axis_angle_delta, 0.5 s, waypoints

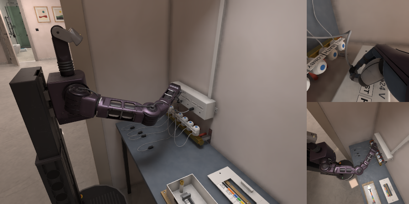R 672 -6 233, 67 5 -74, -7 100 0, 2, tips 13 29 104, 13 51 104, 6 37 53, -9 36 47, -18 35 42. Base. Camera 85 -904 746, 37 82 -44, 91 -42 -2

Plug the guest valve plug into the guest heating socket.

position: 0.8 -0.1 0.0; gripper: 0.0; thumb: 0.1 1.2 -0.4; index: 0.2 -1.2 -0.4; middle: 0.0 0.0 0.0; ring: 0.0 -0.1 0.1; little: 0.0 0.0 0.0
base: 0.0 0.0 0.0
